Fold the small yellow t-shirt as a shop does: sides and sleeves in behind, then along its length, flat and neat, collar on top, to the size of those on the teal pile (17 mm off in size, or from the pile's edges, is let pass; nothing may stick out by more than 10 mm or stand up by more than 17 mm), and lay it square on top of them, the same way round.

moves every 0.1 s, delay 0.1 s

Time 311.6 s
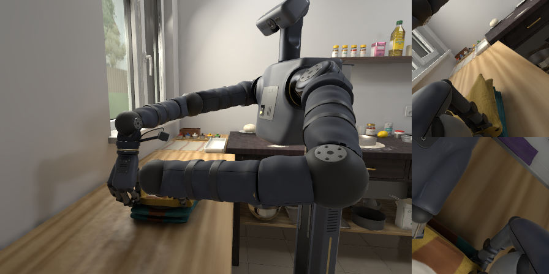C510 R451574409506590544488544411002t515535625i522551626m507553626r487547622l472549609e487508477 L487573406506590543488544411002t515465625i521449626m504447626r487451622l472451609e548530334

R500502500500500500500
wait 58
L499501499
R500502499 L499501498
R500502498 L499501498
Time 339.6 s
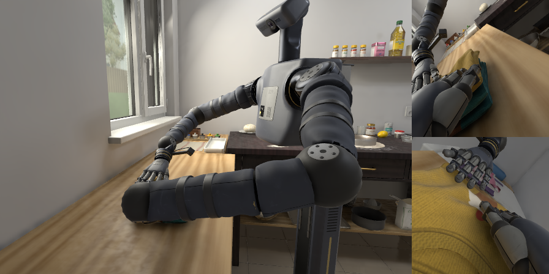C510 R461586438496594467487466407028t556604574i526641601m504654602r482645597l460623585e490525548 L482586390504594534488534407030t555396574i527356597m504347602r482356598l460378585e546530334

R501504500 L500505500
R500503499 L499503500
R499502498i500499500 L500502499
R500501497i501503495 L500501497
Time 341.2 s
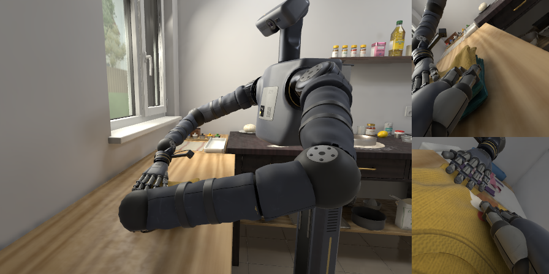C510 R461587435496594466487466407029t556604574i526643598m504654602r482645597l460623585e490526545 L481587387504594534488534407029t555396574i527357596m504347602r482356598l460378585e546530335

hold
Ri500499500
Ri500499500
Ri501503495
R500501500i501504494 L500501500
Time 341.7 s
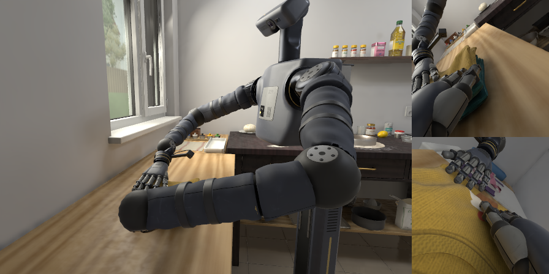C510 R461587435496594466487466407028t556604574i526640601m504654602r482645597l460623585e490526545 L481587387504594534488534407030t555396574i527356597m504347602r482356598l460378585e546530335

R500503500i501505493 L500502500
R500503500i500501497 L500502500
R500502500i501501496 L500502500m501500501
R500501499i501502495 Li500501500
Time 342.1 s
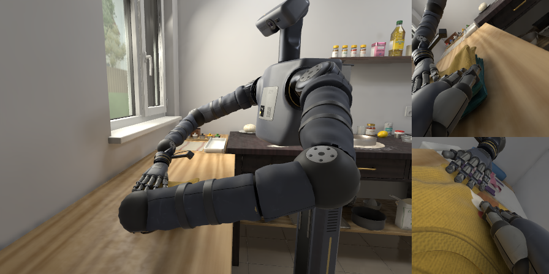C510 R461588435496594466487466407029t556604574i527643598m504654601r482645597l460623585e490527545 L481588387504594534488534407030t555396574i527356597m504346601r482356598l460378585e546530335

R500501498i501504492m501499501r500500501 L500501498
R499501497i500502497 L500501497m500500499
R499501497i499499503 L500501497
R500500497i499497506 L500500497
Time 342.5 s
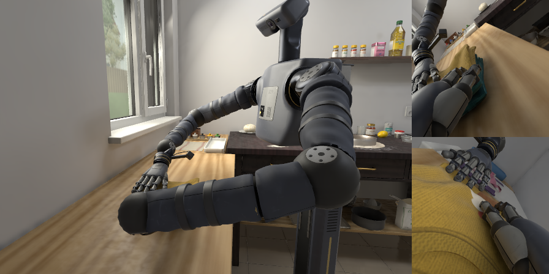C510 R460588434496594466487466407030t556604574i527645594m505654602r482645597l460623585e490527544 L481588386504594534488534407030t555396574i527356596m505346602r482356598l460378585e546530335

R500500497i500498504r501499501 L499500496
Ri500499501 Lm500499498
Rm500499501
R500501499 Lm500499497
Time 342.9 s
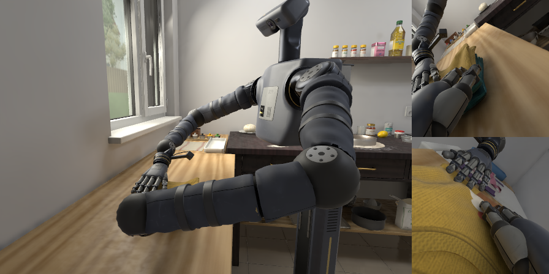C510 R460588434496594466487466407029t556604574i527643597m505653602r483645598l460623585e489527543 L481588385504594534488534407030t555396574i527356596m505347602r482356598l460378585e546530335

Lm500499497
Lm500499496
Li500501501m500497494
R500500500 Lm500497493
R500499500 L500499500m500500498
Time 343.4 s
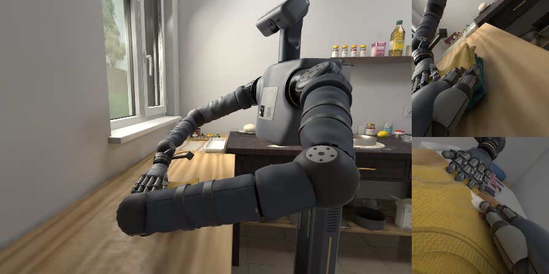C510 R461588433496594466487466407029t556604574i527643597m505653602r483645598l460623585e489527543 L481588385504594534488534407031t555396574i527356596m505344598r482356598l460378585e546530335

R499498500 L500498500i499501502m500500502
R499496500 L500496500m500503506
R500494500 L500494500
R500491500 L500492500
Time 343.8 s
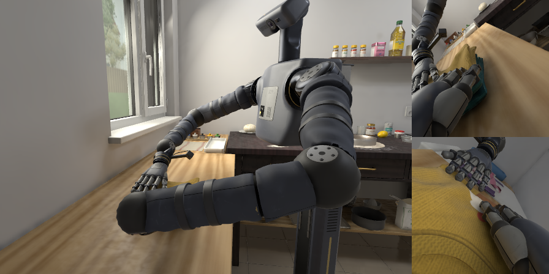C510 R460587433496594466487466407029t556604574i527643597m505653602r483645598l460623585e489526544 L481587385504594534488534407030t555396574i526357597m505345600r482356598l460378585e546530334

R500489500m500500499r499500500e496489501 L500491499i500500499
R500486500 L500488499
R500484501m500501499 L500486500i501499499
R501484502 L501485500
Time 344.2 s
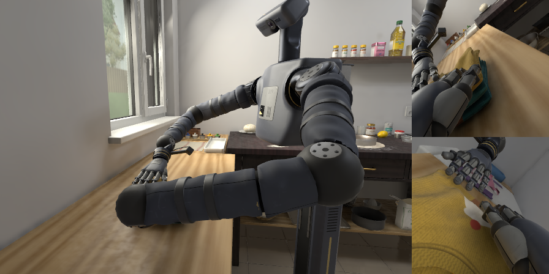C510 R460581433496594466487466407029t556604574i527643597m505653602r482645598l460623586e488521545 L481582385504594533488534407029t555396574i526357597m505346601r482356598l460378585e547528333

R501483504501501500500 L500485500499499500500e502490495
R501483507502501500500 L500484499498498500500
R501483509503501500500 L500484499497497500500
R502483511504502500500 L500484500496495501500
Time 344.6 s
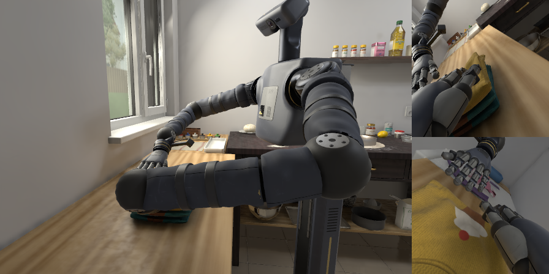C510 R461574436496595468486468406029t556604574i527643597m505654602r482645598l460623586e487516548 L481576384504595532490532406030t555396574i527356597m505346601r482356598l460378585e548524331

R502482513504502500500 L499482499495494501500
R502481516505502500500 L499482499494494501500
R502480518506503500500 L499482499493493502500
R503480520507503500500 L498481499492491502500
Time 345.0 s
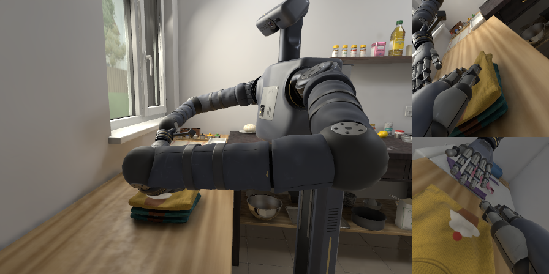C510 R461567442494597475483475405029t556604574i527643597m505654602r482645598l460623586e488509553 L480569384500597524498524403030t555396574i527356597m505346601r482356598l460378585e552519328

R503480521507503500500 L498480499491490501500
R503480523508504500500e505478514 L498480499490490500500
R503480526509504499500 L498480499489490500500
R503479527509504499500 L497480499489489500500
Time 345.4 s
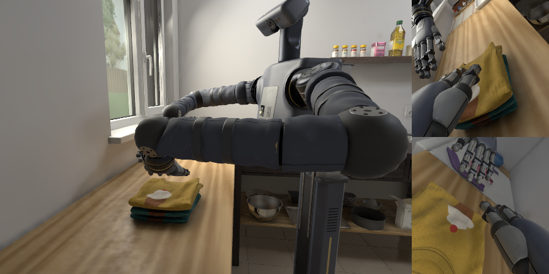C510 R463558452493599486478485404029t556604574i527643597m505654602r482645598l460623586e490500559 L479560383496599509512510401030t555396574i527356597m505346601r482356598l460378585e554513326

R504480527509504499500 L497480499489488500500
R504482525509504499500 L498482499489489499500
R503485521507503499500 L498485499491491499500
R501488517506502500500 L498488499493493499500
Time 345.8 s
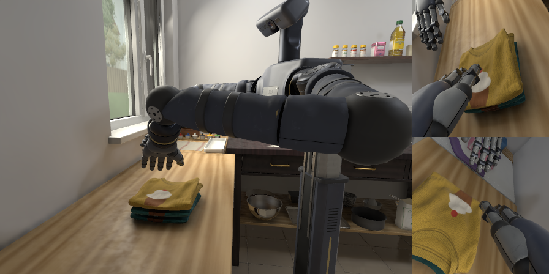C510 R464550464494600499472498404029t556604574i527643597m505654602r482645598l460623586e494494565 L478552382496600492528493404030t555396574i527357597m505346601r482356598l460378585e553509325

R501491513505502500500 L498491499494495499500e495492500
R501494508503501499500 L499494500496497499500
R500497505 L499497500498498499500
R500499502501500500500
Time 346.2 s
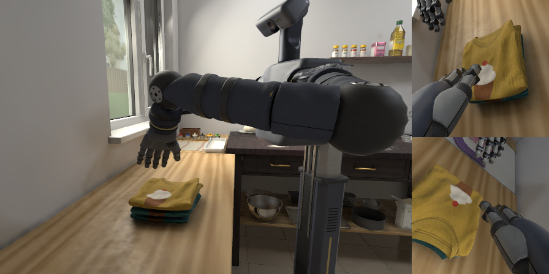C510 R465546469495600505470503405029t556604574i527643597m505654602r482645598l460623586e496491566 L478549381498599484534486407030t555396574i527356597m505346601r482356598l460378585e551507325

L500500500
hold
hold
R501501500
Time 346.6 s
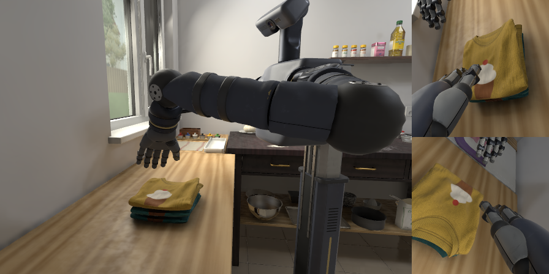C510 R465546469495600506470504405029t556604574i527643597m505654602r482645598l460623586e495491566 L477549381499599484535486407030t555396574i527356597m505346601r482356598l460378585e551507325

R503502501499500500500
R505503501498499500500 L500500501
R507504501497499500500 L501500502501501501500
R510507501497499500500 L501500503
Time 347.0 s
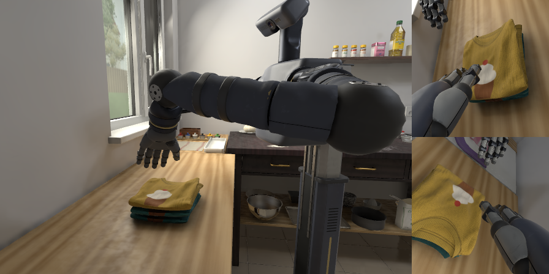C510 R467548470495600503471502404029t556604574i527643597m505654602r482645598l460623586e497492568 L478549381498599485534486407030t555396574i527356597m505346601r482356598l460378585e551507325

R513509502496498500500 L501500502
R515511502495498500500 L501499503501501500500
R515513502495498500500 L501499504
R515514502495497500500e509507509 L501500504501501500500
